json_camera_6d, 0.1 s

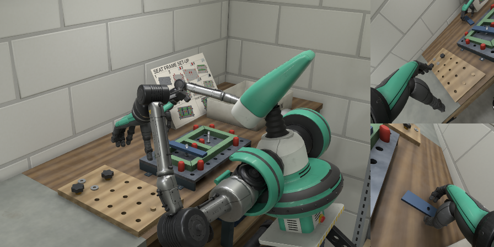R -111 32 1875, -3 93 38, -90 14 -41, 47, tips 15 16 124, 24 78 125, 6 78 125, -10 41 66, -21 39 60. L -135 71 1180, -1 92 40, 64 31 -70, 96, tips 15 12 123, 21 -106 124, 4 -106 125, -13 -107 122, -28 -104 102. Base. Camera 804, 1 -92 -40
{"right": {"position": [-0.111, 0.032, 1.875], "rotation": [0.429, 0.351, -0.832, -0.903, 0.138, -0.407], "gripper": 0.047, "thumb": [0.015, 0.016, 0.124], "index": [0.024, 0.078, 0.125], "middle": [0.006, 0.078, 0.125], "ring": [-0.010, 0.041, 0.066], "little": [-0.021, 0.039, 0.060]}, "left": {"position": [-0.135, 0.071, 1.180], "rotation": [0.768, -0.251, 0.589, 0.640, 0.312, -0.702], "gripper": 0.096, "thumb": [0.015, 0.012, 0.123], "index": [0.021, -0.106, 0.124], "middle": [0.004, -0.106, 0.125], "ring": [-0.013, -0.107, 0.122], "little": [-0.028, -0.104, 0.102]}, "base": [0.000, 0.000, 0.000]}

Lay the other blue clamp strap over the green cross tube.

{"right": {"position": [-0.112, 0.034, 1.876], "rotation": [0.429, 0.349, -0.833, -0.903, 0.139, -0.407], "gripper": 0.047, "thumb": [0.015, 0.016, 0.124], "index": [0.024, 0.078, 0.125], "middle": [0.006, 0.078, 0.125], "ring": [-0.010, 0.041, 0.066], "little": [-0.022, 0.039, 0.059]}, "left": {"position": [-0.135, 0.072, 1.180], "rotation": [0.769, -0.251, 0.588, 0.640, 0.312, -0.702], "gripper": 0.096, "thumb": [0.015, 0.012, 0.123], "index": [0.021, -0.106, 0.124], "middle": [0.004, -0.106, 0.125], "ring": [-0.013, -0.107, 0.122], "little": [-0.028, -0.104, 0.102]}, "base": [0.000, 0.000, 0.000]}
